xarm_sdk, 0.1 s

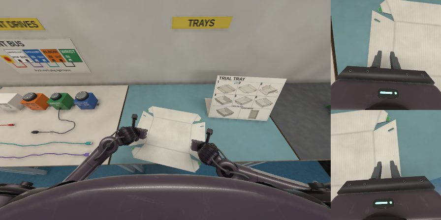R 354 -198 60, 53 -11 -84, -21 -98 0, 24. L 431 149 62, 54 -12 -84, -22 -98 0, 24. Base. Head 0 54. Camera 126 0 704, 59 0 -81, 0 -100 0
right.set_servo_cartesian([354.4, -198.0, 60.3, -179.8, -33.0, -12.3])
right.set_gripper_position(186)
left.set_servo_cartesian([431.1, 148.7, 61.6, 179.9, -33.3, -12.5])
left.set_gripper_position(185)
base.move(0.0, 0.0, 0.0)
head.move(0.1, 53.9)

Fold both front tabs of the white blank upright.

right.set_servo_cartesian([355.0, -197.7, 55.4, -179.7, -33.0, -12.3])
left.set_servo_cartesian([431.5, 149.0, 56.8, 179.9, -33.3, -12.4])
base.move(-0.1, 0.0, 0.0)
head.move(0.3, 54.0)
